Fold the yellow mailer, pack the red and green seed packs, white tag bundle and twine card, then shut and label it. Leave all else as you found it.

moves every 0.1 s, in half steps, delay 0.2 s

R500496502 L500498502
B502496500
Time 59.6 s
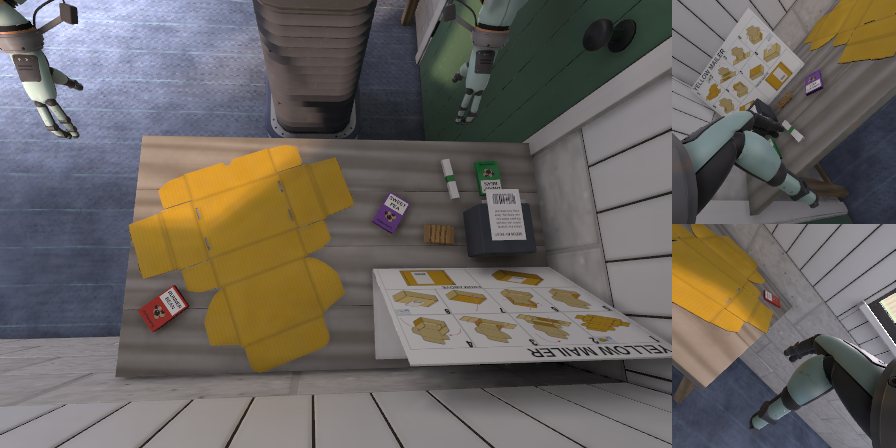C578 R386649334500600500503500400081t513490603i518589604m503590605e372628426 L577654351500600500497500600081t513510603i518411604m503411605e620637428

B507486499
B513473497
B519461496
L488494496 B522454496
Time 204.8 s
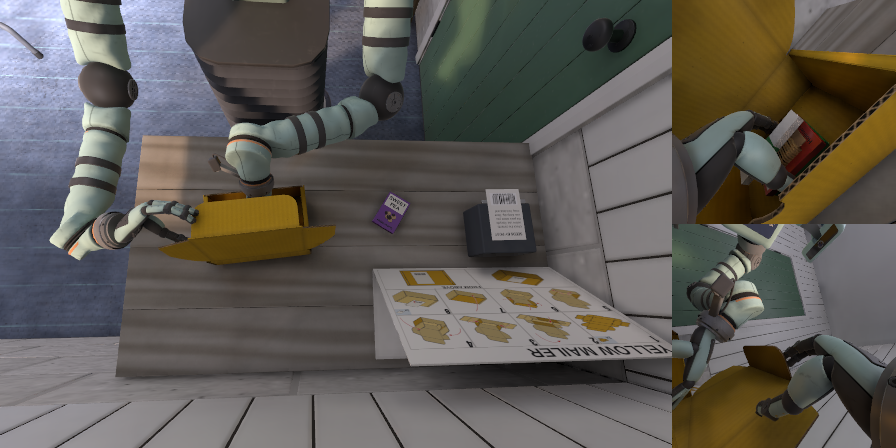C578 R445642276593526473536419546065t513503604i518583605m503580605e399647346 L470682286500600498489502599081t513511603i518411604m504410605e533647347

R484484505486492533500t500506500i500496501m500497500 L500452504t500486502i500514502m499511501
R484484505486492531500t500507500i500494501 L500414502502502500500t500484501i500515501m499511499e491486485
R484484505486494531500t500507500i500493501m500496500 L504408504500506500500t500488500i500512500m499510499e495482480
R484484507486494531500t500507500i500494500m500496500 L508420505498512498500t499497500i500499500m500503500e503482484
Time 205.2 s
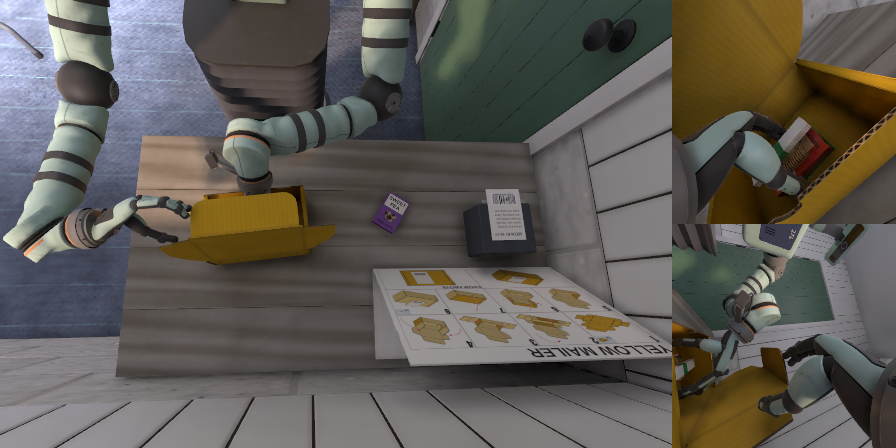C578 R440640276585546475552435556057t513509604i517580606m503578605e392643343 L470672287500600499490501600064t513499605i518423606m504421606e532646345

R486482505486492531500t500498500i500503499m500499500 L512446505496522494500t500491500i500506500m500504500
R488482503486492531500i500500499m500495500 L516466505492530495500t500497500i500503500m500503500
R488484501486492533500i500494499m500495500 L518476507490534495500i500503500m500505500
R488484501486492533500i500491500 L522478507492534494500t500497500i500501500m500502500
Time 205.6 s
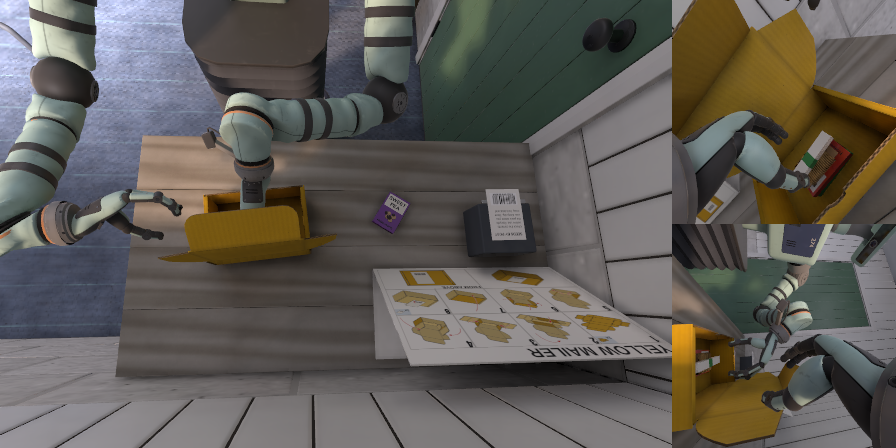C578 R437637277573562473562455565052t513512604i517578606m503575605e387638341 L473660287503600495506505600049t513490605i518430606m504427605e537643343

R488484499488494531500i500495500m500497500 L525482509492534494500t500489499i500506500m500504500
R490486495488494531500t500499500i500498500m500499500 L525484509490534495500t500501500i500501500m500501500
R495490488486492531500m500499500 L525484509492534494500
R499496486486492531500 L527484508492534494500
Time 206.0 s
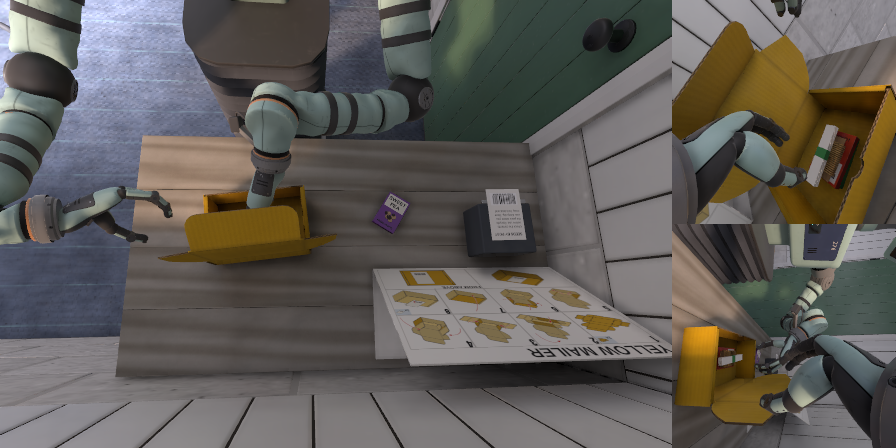C578 R433635275558576469566478572048t513510604i517570605m503570605e383630337 L478656288505599486533512594039t513484604i518433606m504431605e549639343

R505504484486494531500 L526486506492532494500
R511508485489496525500 L526486506492532494500
R508502494495498512500 L527486508490534495500
R502498502498498504500 L527486508490534495500
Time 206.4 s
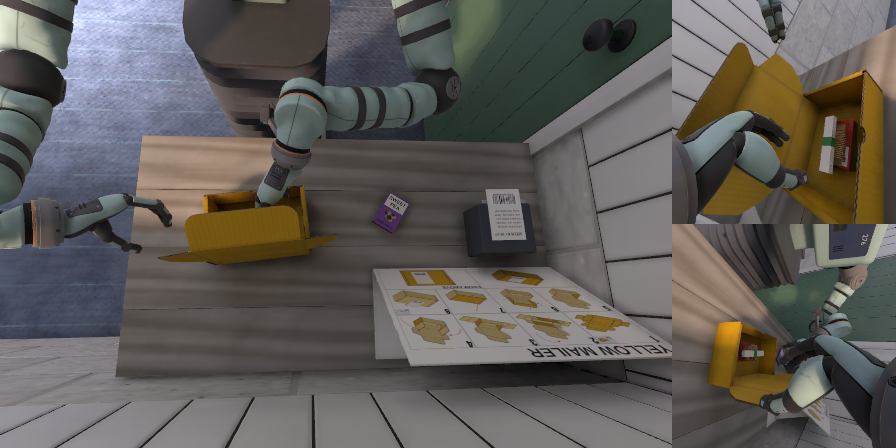C578 R434636271542583464565500576048t513509604i517570605m503570605e385624332 L483653289505597478556515581047t513490605i518431606m504431605e560635345

L525486509492534495500
L525486509492534495500
L526486506492534494500
R500496502 L527486508492534494500
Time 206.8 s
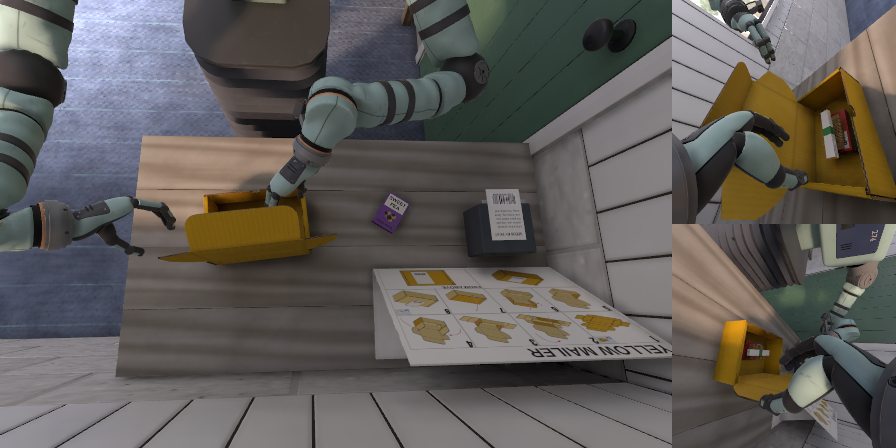C578 R434637271541584464564502577048t513509604i517570605m503570605e386624332 L489650290502595470576518562047t513490605i518431606m504431605e571629349

L527486508492534494500
L526486506492534494500
L526486506492534494500
L526484506492534494500
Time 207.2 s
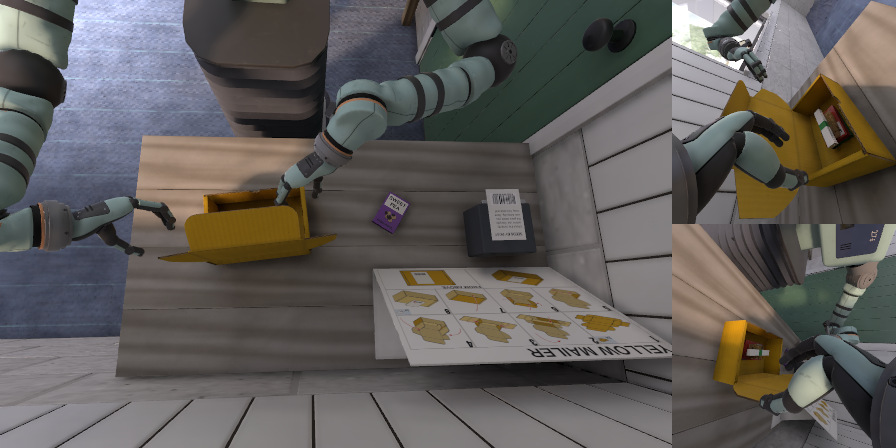C578 R434636271541584464564502577048t513509604i517570605m503570605e386624332 L495648292497593463591518538047t513490605i518431606m504431605e579622353

L526484506492534494500
L524486505490534495500
L524484503490534495500
L524482499492534493500
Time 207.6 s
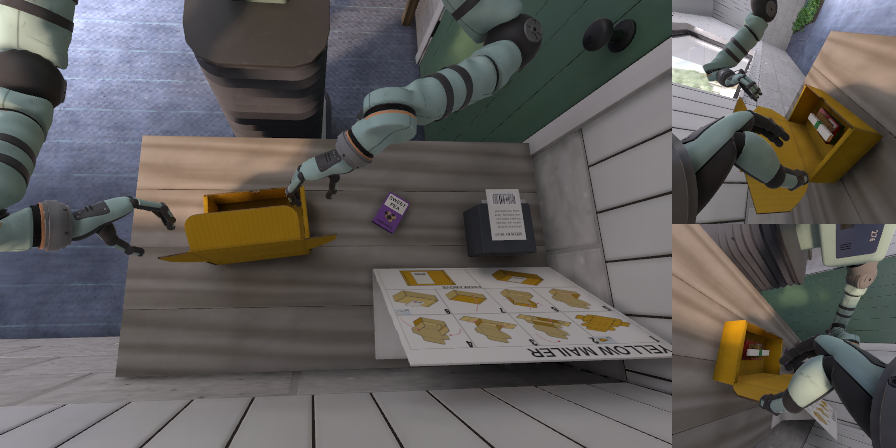C578 R434636271541584464564502577048t513509604i517570605m503570605e386624332 L500645292491590458598516512047t513490605i518431606m504431605e585615356

L522480495492534493500
L517480491490534495500
L515480489490534495500
L513480485492534494500
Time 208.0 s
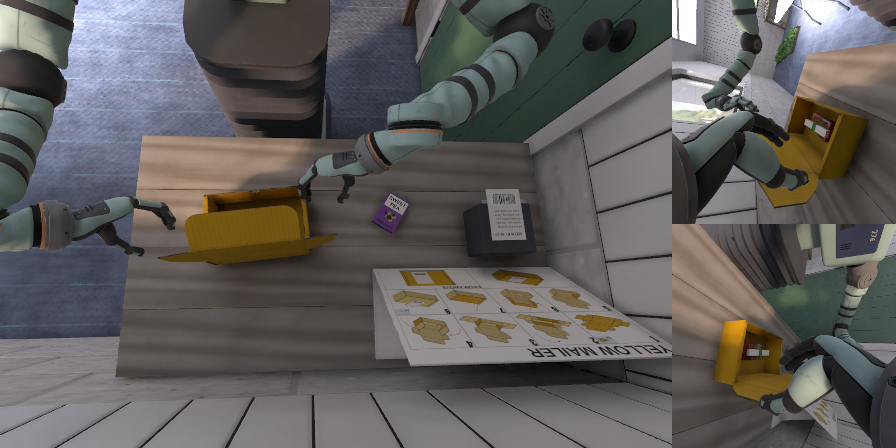C578 R434636271541584464564502577048t513509604i517570605m503570605e386624332 L505641291483588455598511485047t513490605i518431606m504431605e586612356

L511480483492534494500
L509480481490532493500
L509480481490532493500
L507484478492532494500
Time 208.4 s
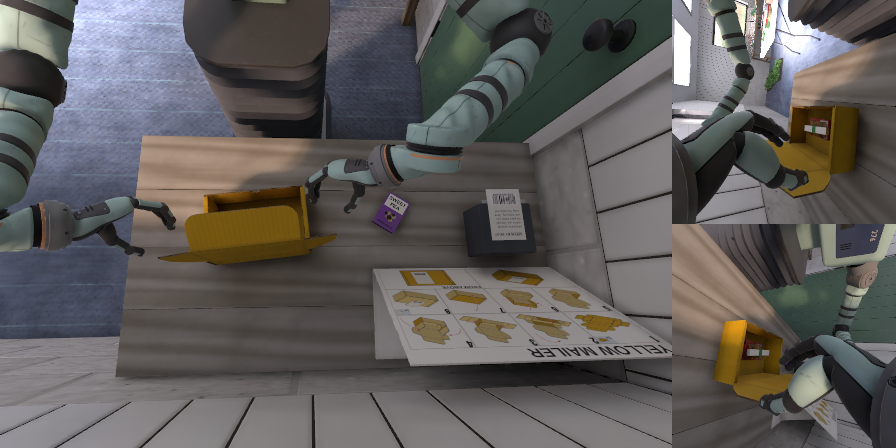C578 R434636271541584464564502577048t513509604i517570605m503570605e386624332 L508637287475585454591505459047t513490605i518431606m504431605e583611351

L502496470492526494500
L500504468494518496500
L501502480498510498500
L500498492498504498500
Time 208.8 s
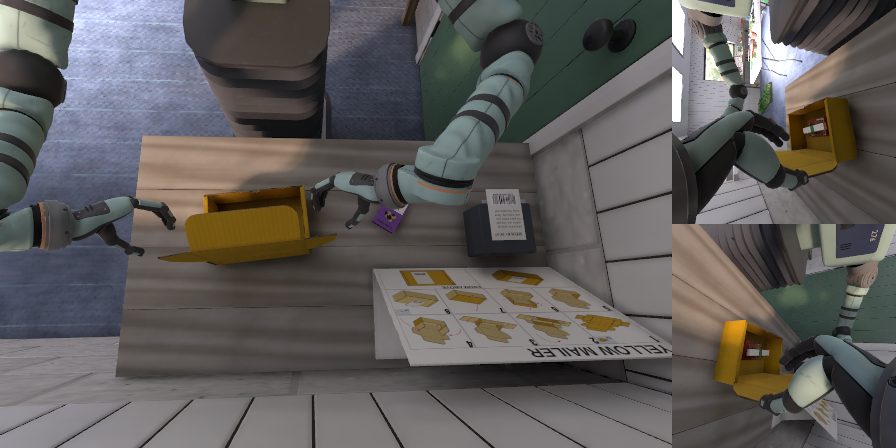C578 R434637271541584464564502577048t513509604i517570605m503570605e386624332 L509636280468583455581499441047t513490605i518431606m504431605e577611345

hold
hold
hold
hold
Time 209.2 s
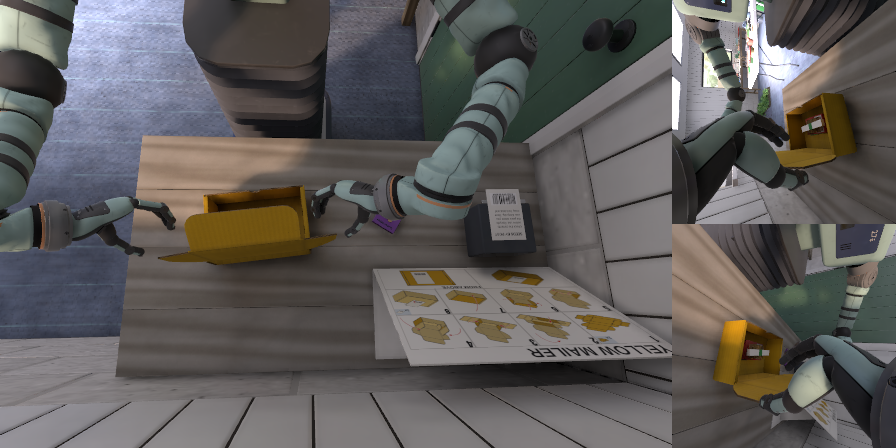C578 R434636271541584464564502577048t513509604i517570605m503570605e386624332 L509636279468583455580498439047t513490605i518431606m504431605e576611344

R511518485496498500500 L493516490498498500500
R524538470494496498500 L489536479496498498500t500499500
R526544474496500498500t500505500i500497500m500498500 L485544477496496498500i500501500m500501500
R523538485496506498500t500502500i500498500 L483540481496492500500t500498500i500503500m500503500
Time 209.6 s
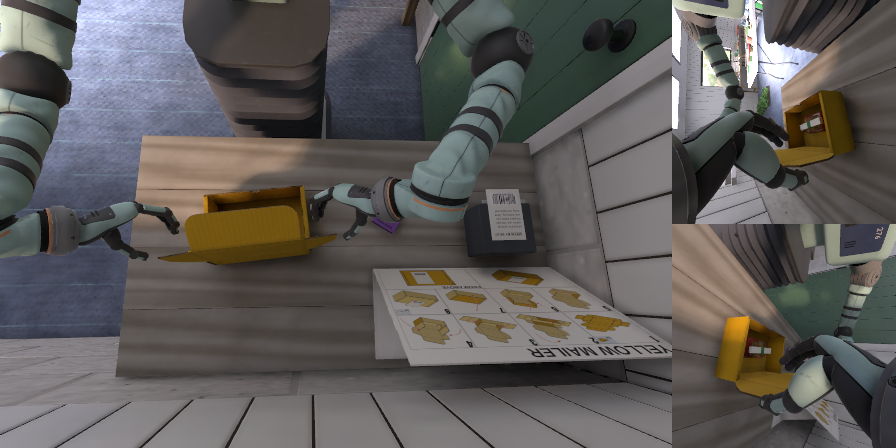C578 R437641268542583463563503578048t513509604i517570605m503570605e390624331 L508641276468583454580497440047t513490605i518431606m504431605e574613342

R516522497496512496500t500505500i500497500 L486522493496488502500t500496500m500502500
R509506509496518496500t501514498i500491499m500495499 L490504507494484504500t500487498i500508499m500504499
R505500516494522494500t500503500i501495500m500495500 L491498513492478504500t500496500i500504500m500504500
R505500518492526493500t500506500i500495500m500497500 L491500515490474505500t500495499i500505499
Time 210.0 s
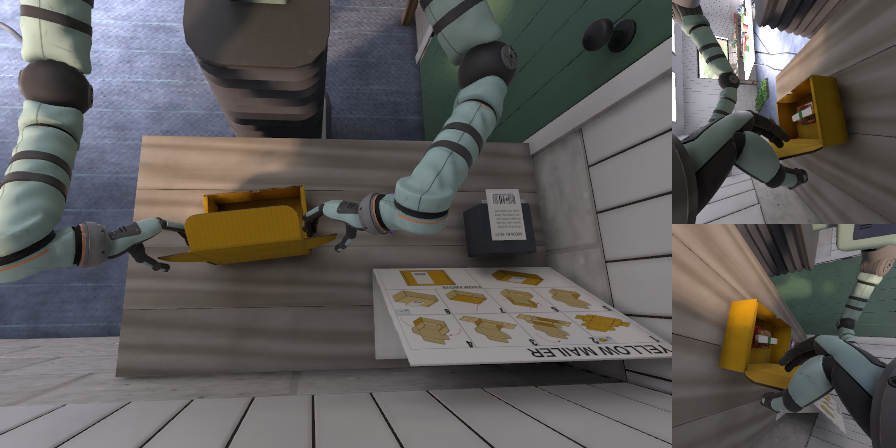C578 R440647266540581458569503572039t513515604i517566605m503567605e393630333 L505647273471581449585497448039t513486605i518435606m504433605e573618344

R507502518491528491500t500512497i500492498m500496499e504554538 L489502515488472507500t501487497i500511498m500507499e522512527
R509502515491528491500t501518496i500490498m500495499 L487502515488472507500t500497500i500504500m500504500e520512525
R511502515489528491500t502523492i500487496m500493498 L487500513488472507500t500502501i500500501
R513502517490528493500t502520492i500489497m500492498 L485500513488472505500t500494499i500503499m500502499
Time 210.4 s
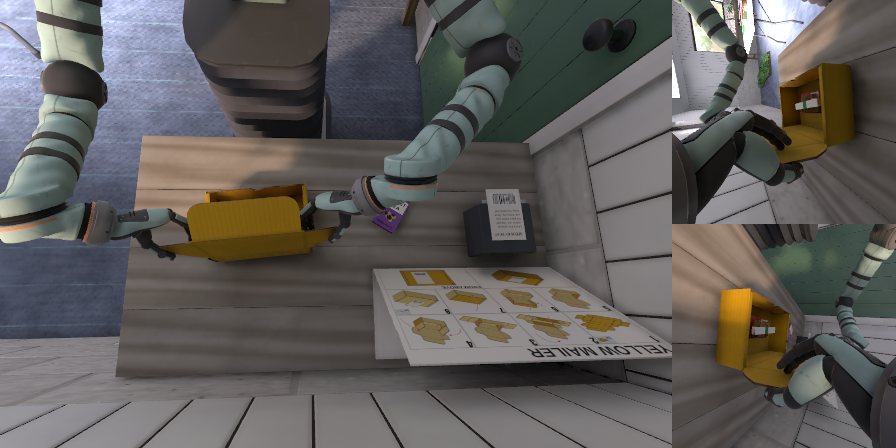C578 R442648268535576444583503555022t513525603i517556604m503562604e393641342 L503647276480575437594497467022t514477603i518444604m504439605e578620350

R513502515490528493500t502517493i499490497m500490497 L483502513488472505500t502479493i499513496m500506498
R513502513490526493500t501515494i499489497m500485496 L481502511488474503500t503469488i499518493m500509497
R515502511492526494500t501515494i499489496 L480502507490476503500t503476490i499513495m500507498
R517502509492526496500t502516493i500488495m500490498e518526531 L480502505490476503500t502484494i500509497m500508498
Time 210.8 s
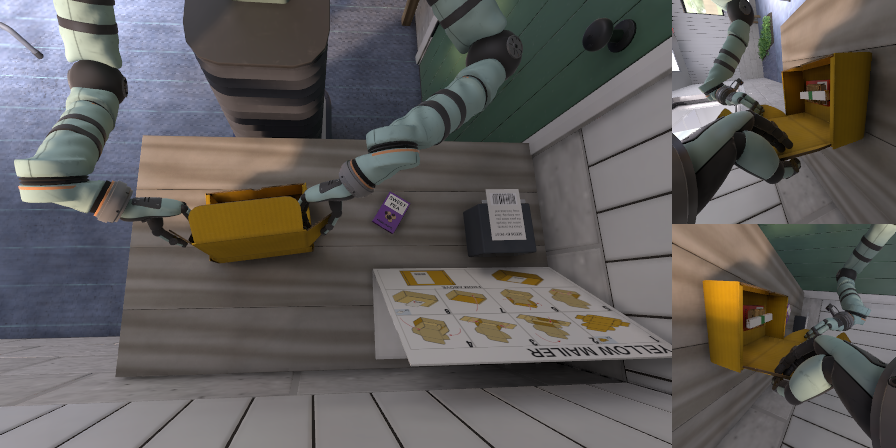C578 R444648271524568431594501534002t513535600i517547602m503553602e396651351 L499648278494568427600499490004t514466600i517453602m504445603e579624354

R516502507492526496500t503518492i500487495e508520530 L480502503490474501500t502483492i500511496m500507498
R516502507492526496500t502518492i500486494m501495499e502518526 L480502503490470501500t503482491i500513495m500508498
R516504505492528498500t502519491i500485493m501494498e501516524 L482502501492468498500t503480490i500513495
R516502505492532498500t502519491i502483492m501494499e503514522 L482502499492468498500t503479490m500506499
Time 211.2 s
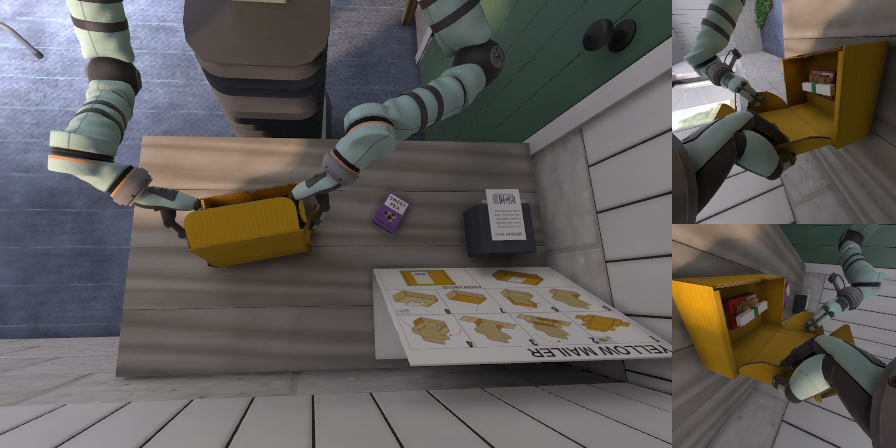C578 R447649272512564424599500516000t514536601i515546603m503549603e398656358 L497648278506563423600500508000t513465601i517455602m504449603e574634355

R516502503492532498500e509512519 L484502497492466500500t503478489i498514494m500506499
R516502503494532498500t501520490i499482491e513512515 L484502497494466500500t503477488m500506499
R514502501496534498500t501520490e517508511 L486502497496466498500t503476487i495514493m500507498
R512500499496532498500t501518492i500483492e520506507 L488500499496466498500t504478489m500506498
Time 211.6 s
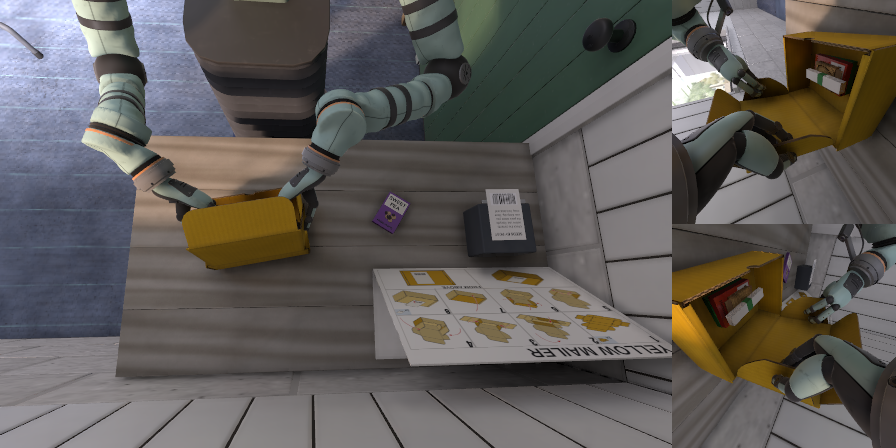C578 R450649273491559420599499488000t514536601i516546603m504547603e399659362 L494648278527559424594502535000t513465601i518455603m503451604e562644356

R508500502498520500500t501516493i500484493m500497499e514502503 L492500498498478498500t504480491i499514494m500505498
R504502502t501515494i500486493 L496500500t504482492i499513494m501504498
Rt500513495i499489495m499498499 Lt504485493i501510496m501503499
Rt500515493i499487493 Lt504487495i503508497m500501500
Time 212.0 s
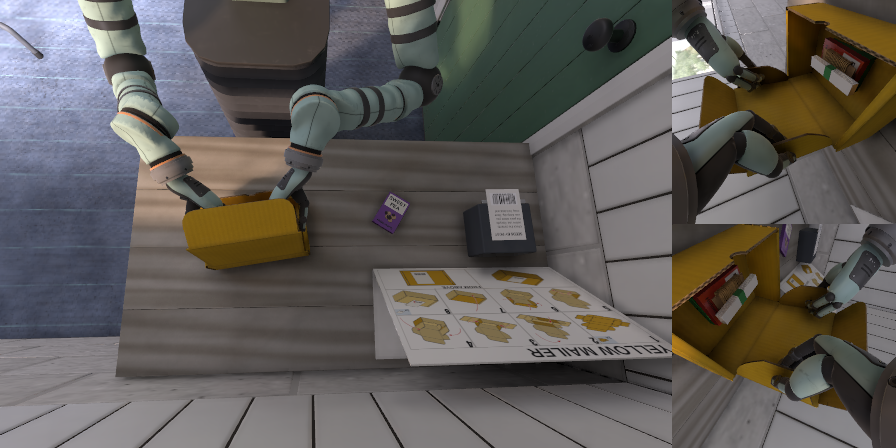C578 R450649273481558421597498476000t514535602i517545604m504547604e402660363 L493649278537558427588502547000t512465602i514455603m503452604e554649356

Rt502521489i501483490m500496498 Lt505484492i503510495m500502499
R500502502498500500500t502522488i500482490 L498500502498500498500t505481490i500513493m500504498
R499506510484500499500t503524488i501480489m501494498e469506518 L497506512484500497500t505478488i499515492m500505497
R499514520470500498500t503523488i500480489e454514541 L497512522470500496500t506475486i499517492m500506498
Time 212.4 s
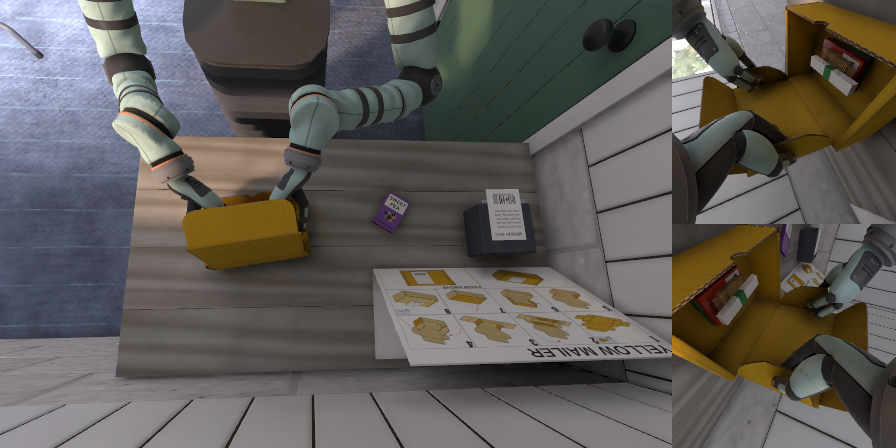C578 R451649273481557420597498476000t513536602i516545603m504547604e402660364 L493649278538557427588502547000t512465602i517455603m504452604e554649356

R498518526464498496500t502523488e465522558 L496516526464500496500
R497520524464498496500 L495518524464500494500t506474485i499518491m501507497
R499522522464498496500 L497520522464500494500
R499522520464496498500 L499522520464502494500
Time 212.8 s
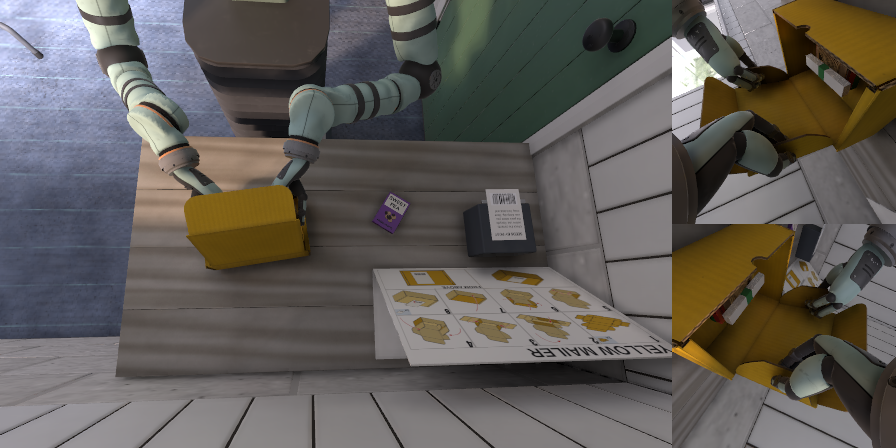C578 R450652277483536408597489477000t514536602i518545604m504546604e395664375 L492651282539536415588511545000t512465602i517455604m503452604e556655366

R495522518466488502500 L503524520467510490500
R491524517470480508500 L507524518473518484500
R489524515473478512500 L507524518475522482500
R491522515475480510500 L509524515477522483500t506480490i500514493m500505498e537482514
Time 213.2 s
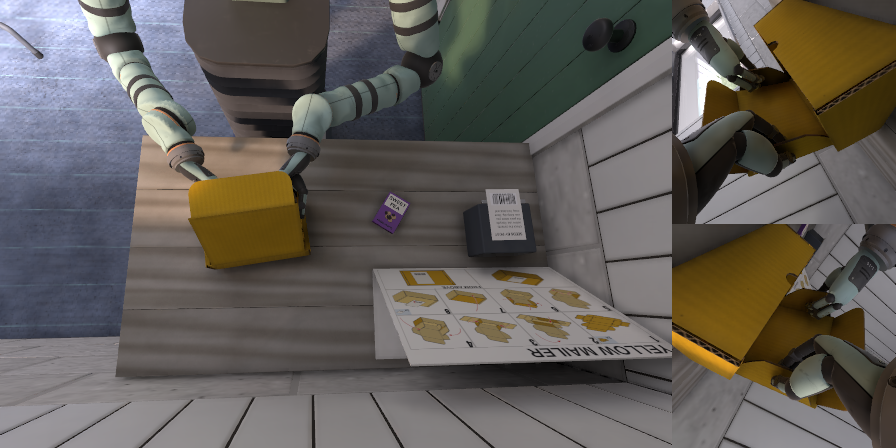C578 R449656281491512401598485489000t514535602i518545604m504546604e387665384 L492655286534511406593515535000t512464602i516455604m504452604e561656374

R495510510484486505500 L507514510487514489500t502493497i500505498m500502499
R498500504494494502500 Lt500501500i499500500m500499500
Lt499501500i498499500m500498500
L502502502t500502500i499498500m500498500
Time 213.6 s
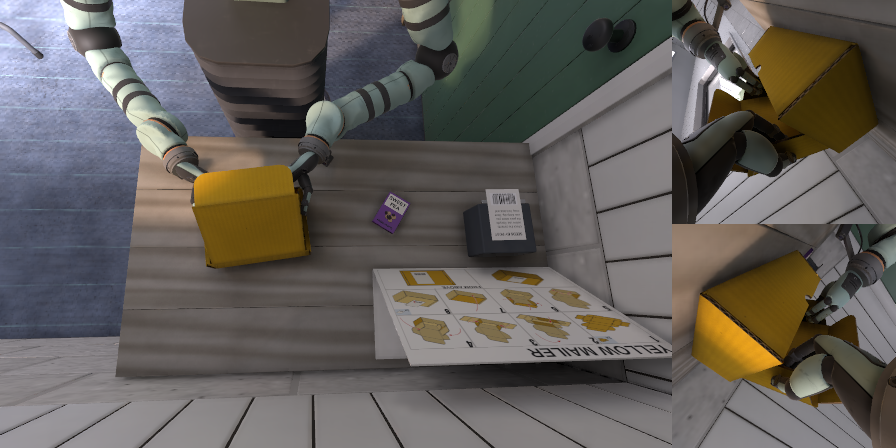C578 R448658283501499400599489501000t514535602i518545604m504546604e380662384 L493657288524499403597510523000t512465602i517454604m504452604e566653376

Lt500502500i500498500m500497500
Lt501504500i500496500m500496500
Lm500498500
Rt501522488i498480487 Lt501504500m500498500
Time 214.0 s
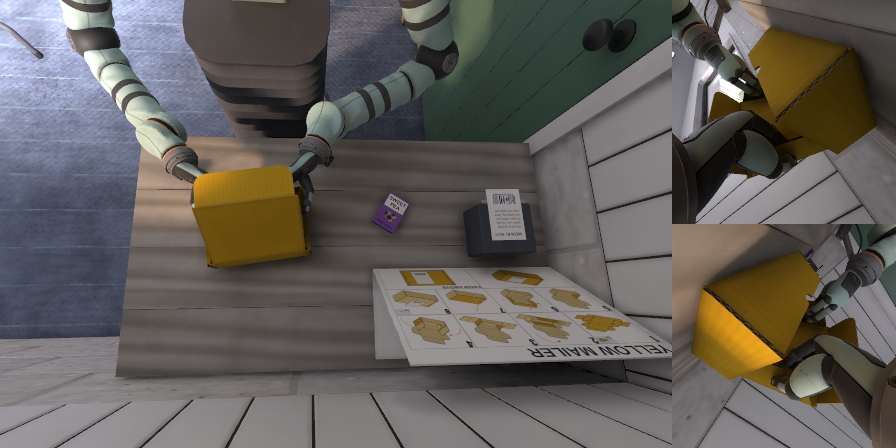C578 R448658283501499400599490501000t514535602i518545604m504546604e380662384 L493658288524499403597510524007t512469603i516451604m504448604e566653376

Lt500504501i501497500
L498496506t500504502i501497501m499498501
L496496538t500504502
L492498573500500502500i501498501
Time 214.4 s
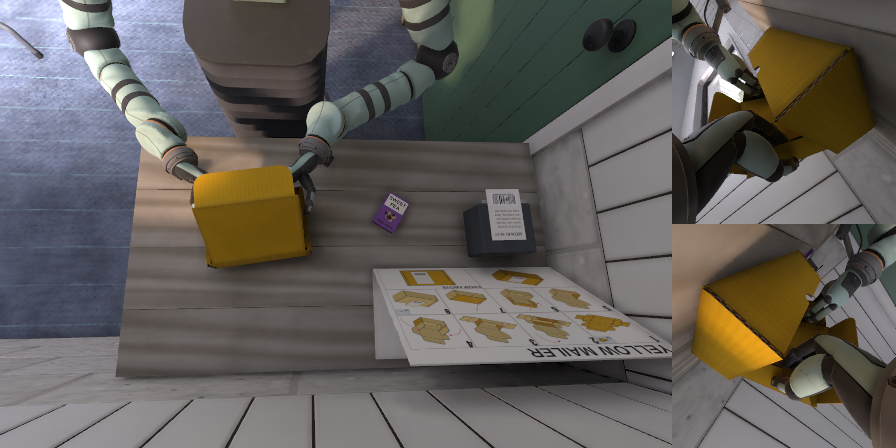C578 R448658282501499400599489501000t514535603i518544603m504546604e380662384 L493658288524499403597510524013t512473603i517448605m504447604e566653376

L494494572506496508500
L498490558515492515500
L503488544521490521500t501500500e492512533
L512488533523488523500t501502500i500498500m500498500e494510528
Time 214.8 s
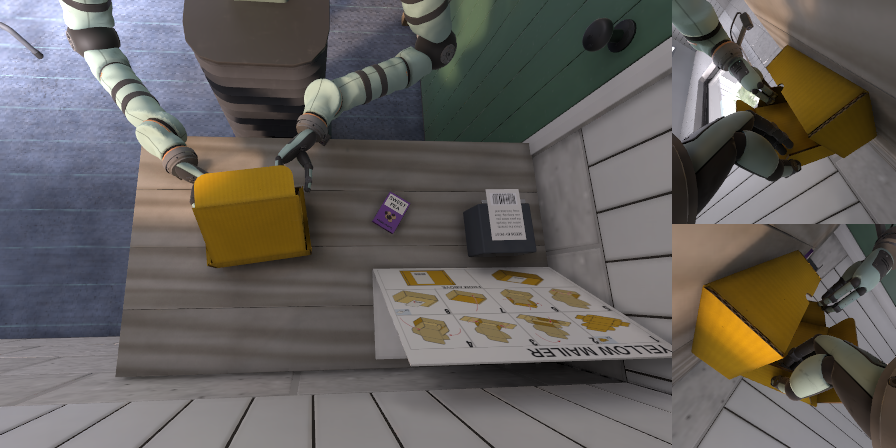C578 R448658283501499400599489501000t513535603i518544603m504546604e380662384 L492657303527507404595514527017t512476605i518446605m503446605e567657387

L523486523524488525500t501508500i500492500m500492500e498506526
L533484512524488525500t500513500i500487500m500487500e503502522
L536484504523488523500t500516500i500484500m500484500e505498514
L536482500523488523500m500489500e504498506
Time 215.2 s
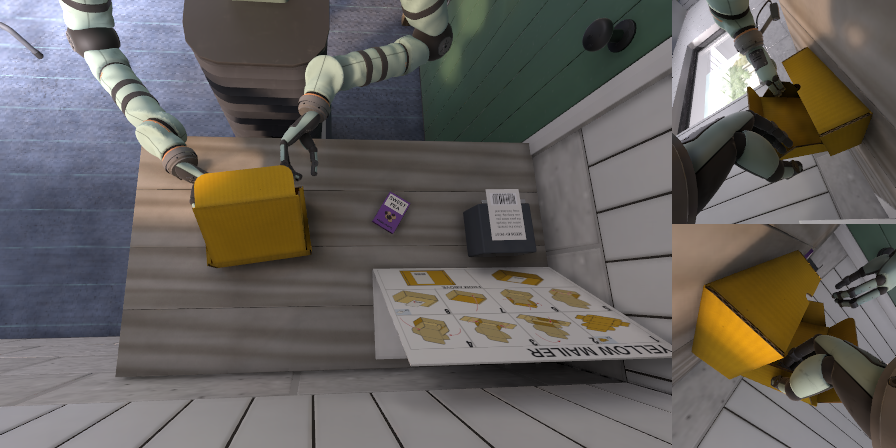C578 R448658283501499400599489501000t513535603i518544603m504546604e379662384 L497656308531530410588525539030t513482605i518439606m503439605e567658393

L532474496523486523500e498500496
Rt502523489i498480488 L526468492524486525500
L515462491524488525500
L509458491523488523500
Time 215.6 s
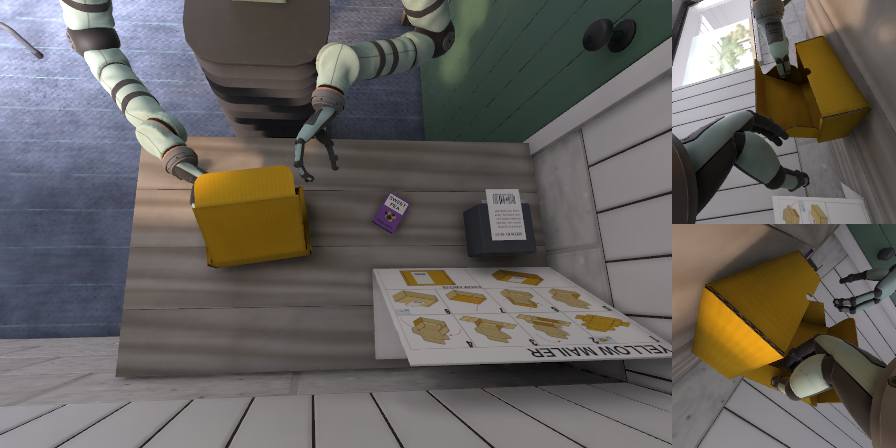C578 R448658283501499400599489501000t513535603i518544603m504546604e380662384 L504651307532552421579532553052t513493605i518428606m503428605e567658393

L503456490523488523500
L501456488523488523500e418532467
L501458490523488523500e386536473
L497460490526488524500e391522459
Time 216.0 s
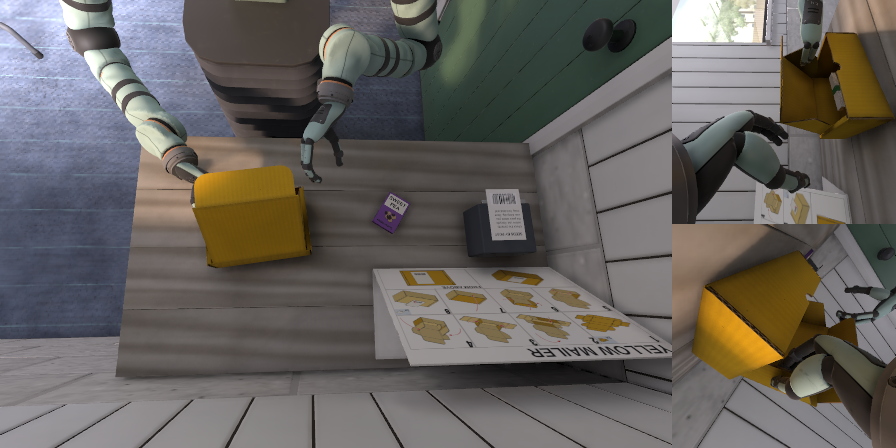C578 R448658283501499400599489501000t513535603i518544603m504546604e380662384 L505643305527571435567534566053t513494605i518428606m503428605e555662385

Rt503523488i498479487m499495498 L491460487526488524500e416500437
L487464485523488523500e437486428
L481470483523488523500e446480431
L477474481523488523500e448478437
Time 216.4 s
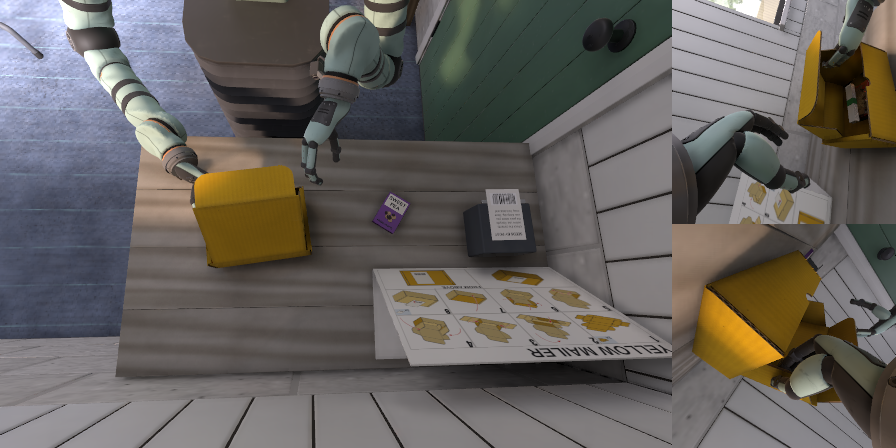C578 R448658283501499400599489501000t513535603i518544603m503546605e380662384 L503635303517586452555532577053t513494605i518428606m503428605e535664373

L473478484523488523500e453476447
L469484484523488523500e457476455
L469490484523488523500e464476462
L469494486525488522500e470478468
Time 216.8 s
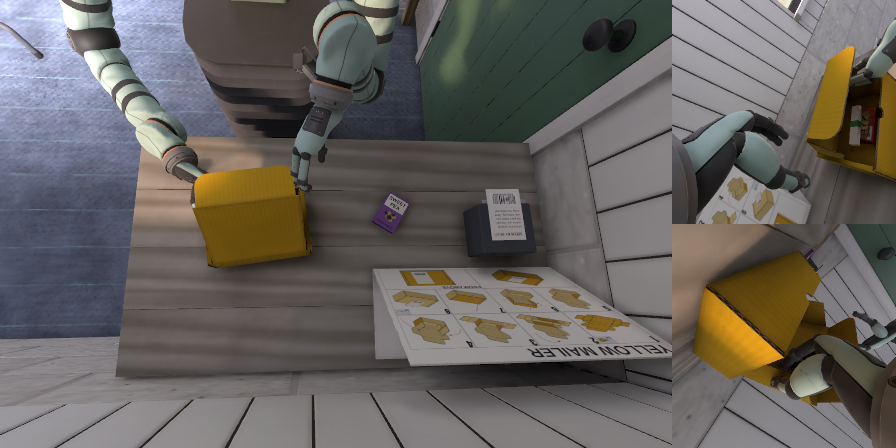C578 R448658283501499400599489501000t513535603i518544603m503546605e380662384 L497632299505595470542525587053t513494605i518428606m503428605e524659361

L467496488523488523500e476480473
L467500488524488525500e485484479
L467502488524488525500e491484481
L467502488523488523500e497486482
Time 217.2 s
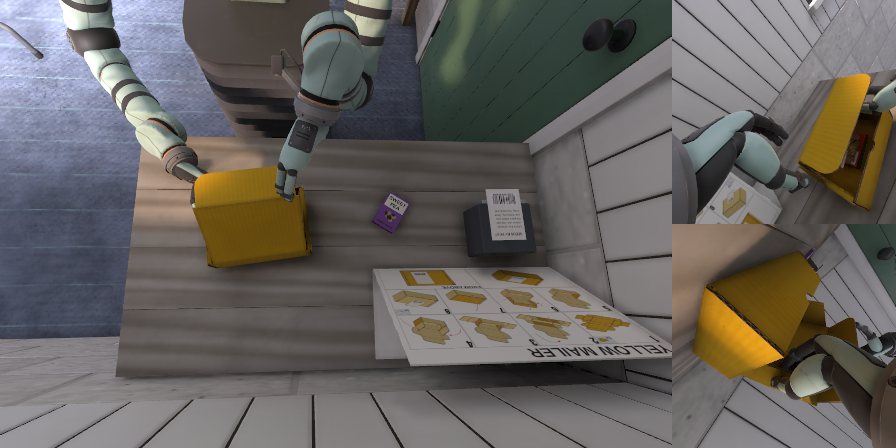C578 R448658283501499400599489501000t513535603i518544603m503546605e380662384 L488632296489599489530514594053t513494605i518428606m503428605e518654355

L467504490523488523500e503486482
L469504490524488525500e509488483
L469502490524488525500e511488483
L469504490522488525500e513490485
